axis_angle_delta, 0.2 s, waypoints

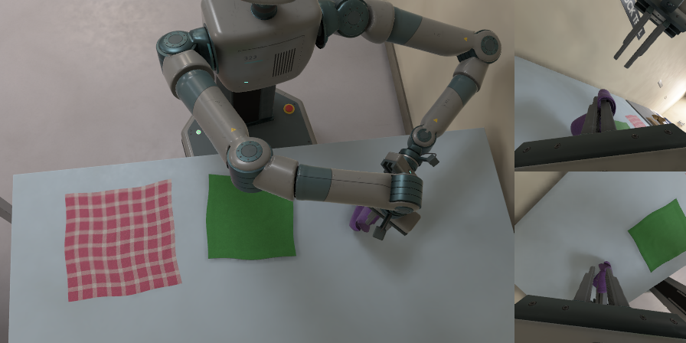R 647 127 1067, 0 0 -100, -84 -55 0, 26. L 597 170 956, 63 -78 -8, -51 -48 72, 4. Base. Camera 889 -307 2430, -32 13 -94, 29 96 3

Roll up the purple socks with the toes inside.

left position: -0.1 0.0 -0.6; rotation: -0.60 0.79 0.09 37.0; gripper: 0.0
base: 0.0 0.0 0.0
